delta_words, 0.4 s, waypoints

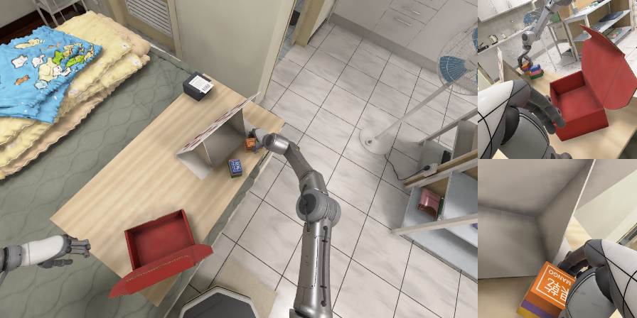R 181 990 555, -12 99 -1, -19 -2 98, 67, tips 12 10 134, 25 92 136, 7 93 136, -11 93 132. L -433 837 20, 20 97 -12, -83 10 -55, 35, tips 14 -25 134, 25 -76 136, 7 -77 135, -10 -44 71. Base. Camera 1140, 10 90 43, 99 -11 0

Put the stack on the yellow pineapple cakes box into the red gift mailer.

R left 1 down 20 near 1 tipaway 0 close 1t500500500i500500500m500500500r500500500 L right 0 tipaway 0 close 1t500500500m500500500r500500500 B500500500
